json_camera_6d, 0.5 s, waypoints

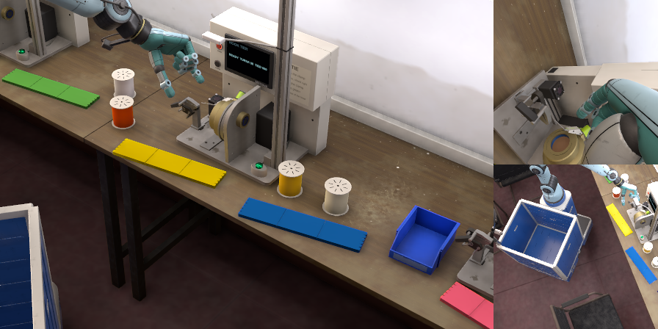R -158 -204 2051, 46 88 8, 59 -37 72, 67, tips 18 -2 148, 18 114 149, 7 52 89, -12 48 78, -25 46 71. Camera 1305, 2 -78 -62
{"arm": {"position": [-0.158, -0.204, 2.051], "rotation": [-0.668, 0.283, 0.689, 0.586, -0.370, 0.721], "gripper": 0.067, "thumb": [0.018, -0.002, 0.148], "index": [0.018, 0.114, 0.149], "middle": [0.007, 0.052, 0.089], "ring": [-0.012, 0.048, 0.078], "little": [-0.025, 0.046, 0.071]}}

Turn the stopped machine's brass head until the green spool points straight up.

{"arm": {"position": [-0.091, -0.147, 2.073], "rotation": [-0.690, 0.228, 0.687, 0.590, -0.373, 0.716], "gripper": 0.066, "thumb": [0.018, -0.002, 0.148], "index": [0.018, 0.114, 0.149], "middle": [0.007, 0.052, 0.089], "ring": [-0.012, 0.048, 0.078], "little": [-0.025, 0.046, 0.070]}}
